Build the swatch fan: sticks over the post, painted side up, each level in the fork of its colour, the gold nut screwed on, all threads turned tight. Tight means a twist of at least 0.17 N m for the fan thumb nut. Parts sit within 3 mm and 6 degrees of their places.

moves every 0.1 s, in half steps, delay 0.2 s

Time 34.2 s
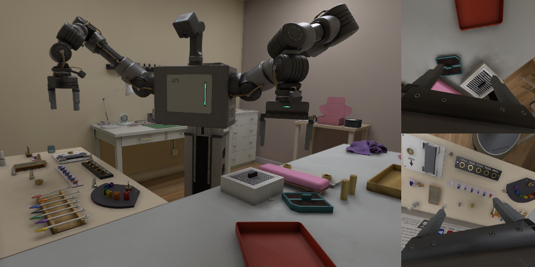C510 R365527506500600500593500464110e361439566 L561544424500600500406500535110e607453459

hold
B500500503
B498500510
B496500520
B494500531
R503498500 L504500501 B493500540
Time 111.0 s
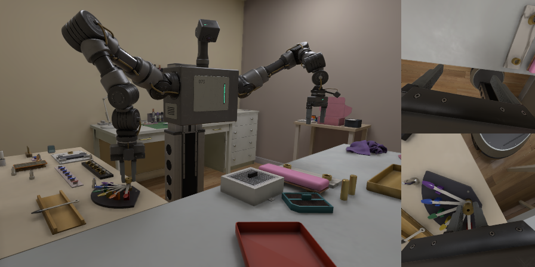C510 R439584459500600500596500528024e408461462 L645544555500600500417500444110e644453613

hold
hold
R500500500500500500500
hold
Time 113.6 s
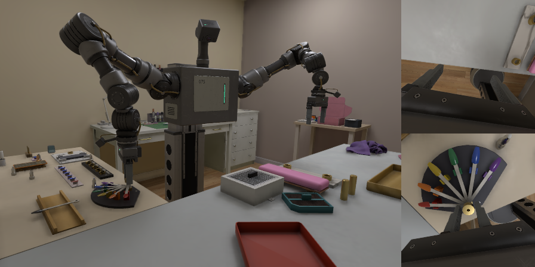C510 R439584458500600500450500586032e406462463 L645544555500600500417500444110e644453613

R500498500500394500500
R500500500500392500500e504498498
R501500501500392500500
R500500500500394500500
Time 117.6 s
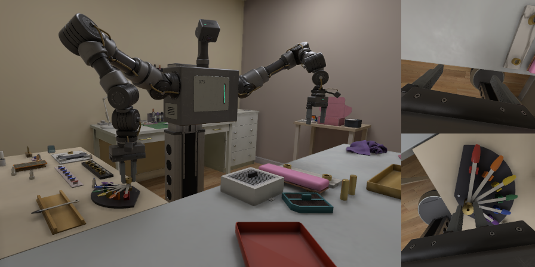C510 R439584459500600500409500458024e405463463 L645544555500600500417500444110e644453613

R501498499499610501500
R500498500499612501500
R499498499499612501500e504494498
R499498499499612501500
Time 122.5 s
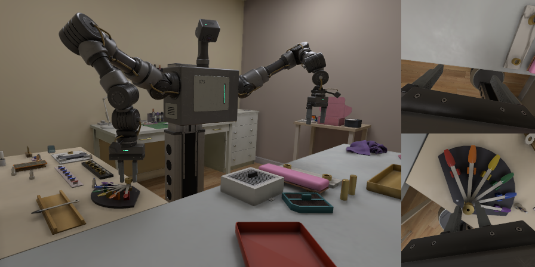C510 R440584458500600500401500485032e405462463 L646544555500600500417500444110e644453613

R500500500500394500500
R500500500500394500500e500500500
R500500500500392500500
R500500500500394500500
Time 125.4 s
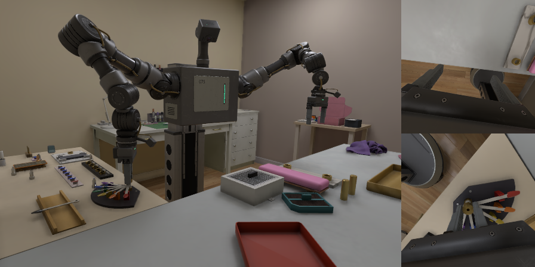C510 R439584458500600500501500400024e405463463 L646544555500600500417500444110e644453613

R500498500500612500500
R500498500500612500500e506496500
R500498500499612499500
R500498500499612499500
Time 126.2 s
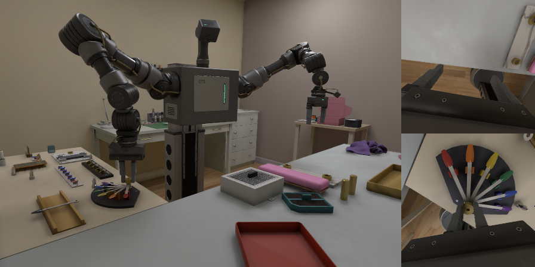C510 R439584458500600500400500498024e406463463 L646544555500600500417500444110e644453613

R500498500500612500500
R500498500500612500500
R500498500499612501500
R500498500499612501500e507494498
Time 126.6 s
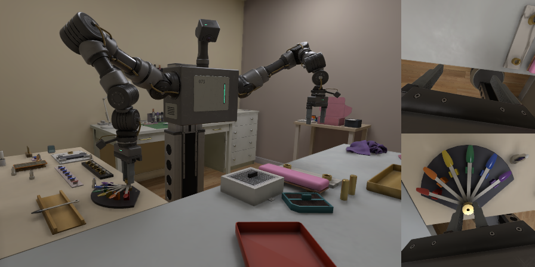C510 R439584458500600500440500580024e406462462 L645544555500600500417500444110e644453613

R500498500500612500500
R500498500500612500500
R500498500500610500500e507494498
R500498500500612500500
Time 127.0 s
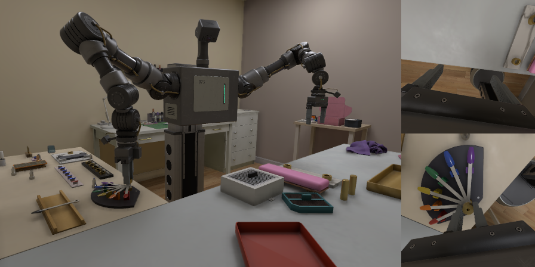C510 R439584458500600500508500600024e406462463 L645544555500600500417500444110e644453613

R501498499500600500500
R501498499500568500500
R500500500500480500500
R500500500500456500500
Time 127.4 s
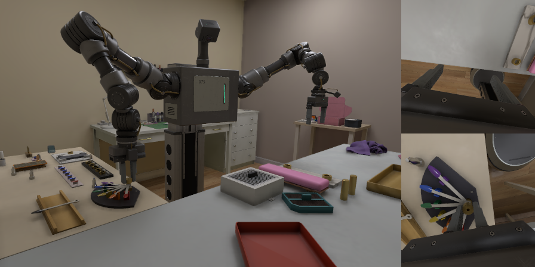C510 R439584458500600500583500556024e407461462 L646544555500600500417500444110e644453613

hold
hold
hold
R500500500500514500500
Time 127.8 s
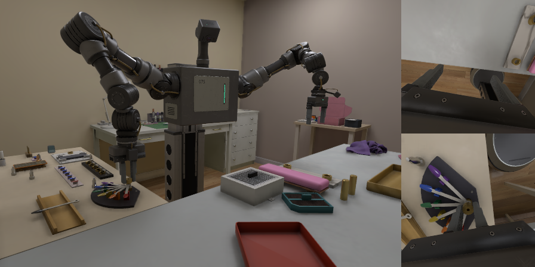C510 R439584458500600500577500563024e407462462 L646544555500600500417500444110e644453613

R500500500500528500500
R500500500500530500500
R500500500500524500500e504496498
R500500500500516500500
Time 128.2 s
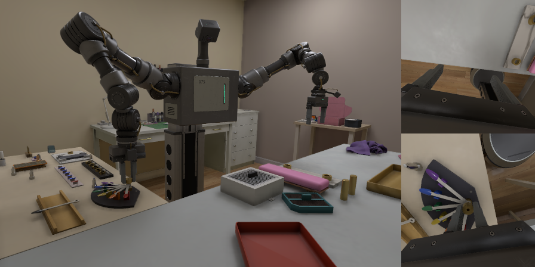C510 R439584458500600500583500556024e407462462 L646544555500600500417500444110e644453613

R500500500500510500500
hold
hold
hold
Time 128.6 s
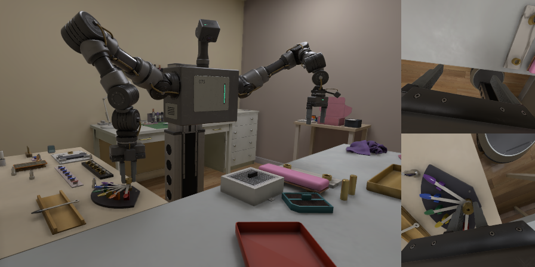C510 R439584458500600500589500546024e407461462 L646544555500600500417500444110e644453613

R500500500500502500500
R500500500500512500500
R500500500500532500500
R500500500500542500500
R500500500500538500500
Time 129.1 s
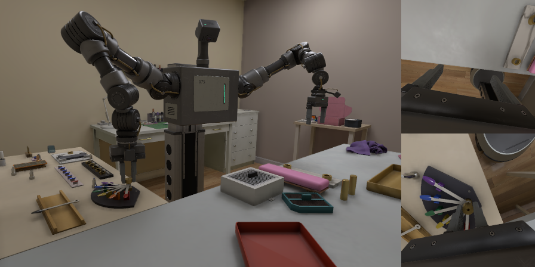C510 R439584458500600500592500540024e407461462 L646544555500600500417500444110e644453613

R500500500500528500500
R500500500500516500500
R500500500500508500500
R500500500500506500500
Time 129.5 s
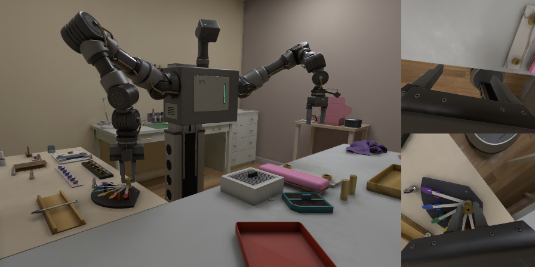C510 R439584458500600500598500519024e407461462 L646544555500600500417500444110e644453613

R500500500500506500500
R500500500500506500500
hold
hold
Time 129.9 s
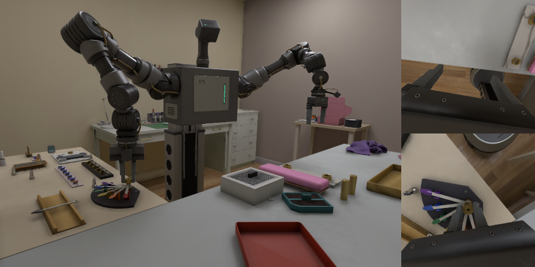C510 R439584458500600500599500516024e407461462 L646544555500600500417500444110e644453613

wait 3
R500502500
hold
R500502500500502500500
hold
R500502500500502500517
hold
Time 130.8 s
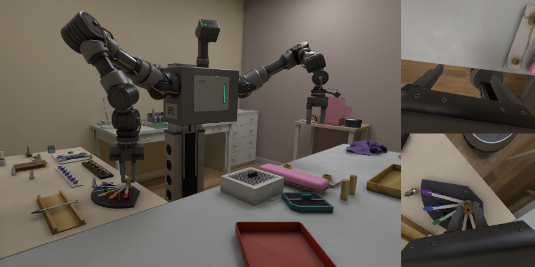C510 R439584458500600500599500515024e407461462 L646544555500600500417500444110e644453613

hold
hold
R500498500
R499486501
R499472501500500500540
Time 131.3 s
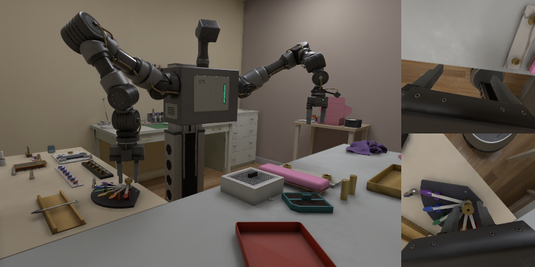C510 R440585458500600500599500514041e407462462 L646544555500600500417500444110e644453613

R500446500500500500540e505448530
R500424500500500500540e507426545
R501408501500500500540
R500404503
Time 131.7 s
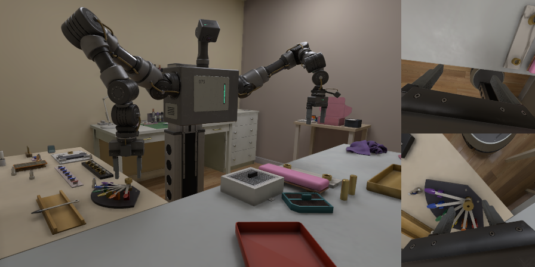C510 R439578458500600500599500514070e407456466 L645544555500600500417500444110e644453613

R499414501
R497434500e483466553
R499456499e480486536
R500476500e489492520
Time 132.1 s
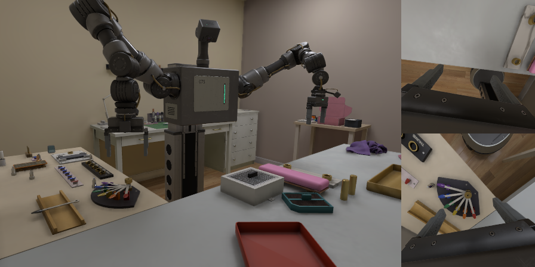C510 R439559459500600500599500514110e408439479 L646544555500600500417500444110e644453613

R500488500e500494508
hold
hold
hold
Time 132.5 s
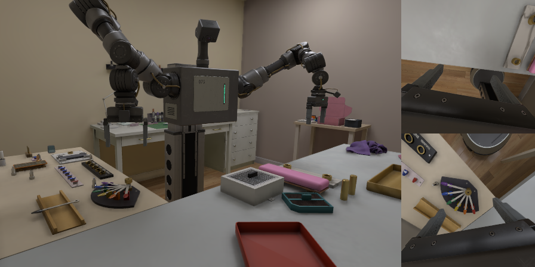C510 R439552459500600500599500514110e405437485 L645544555500600500417500444110e644453613

hold
hold
hold
R500500500
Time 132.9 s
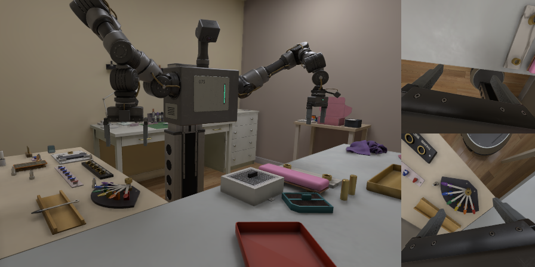C510 R439552459500600500599500514110e405437485 L645544555500600500417500444110e644453613

hold
hold
hold
hold
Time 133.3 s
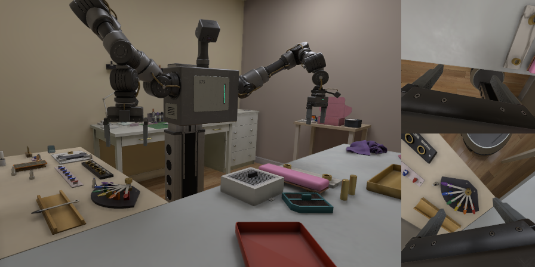C510 R439552459500600500599500514110e405437485 L646544555500600500417500444110e644453613

hold
hold
hold
hold
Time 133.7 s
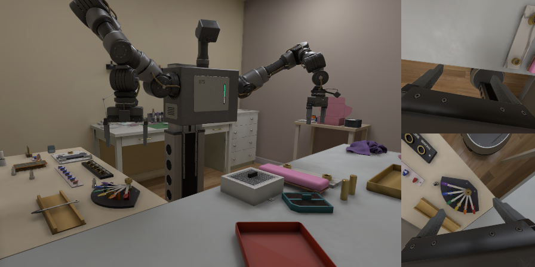C510 R439552459500600500599500514110e405437485 L645544555500600500417500444110e644453613

done
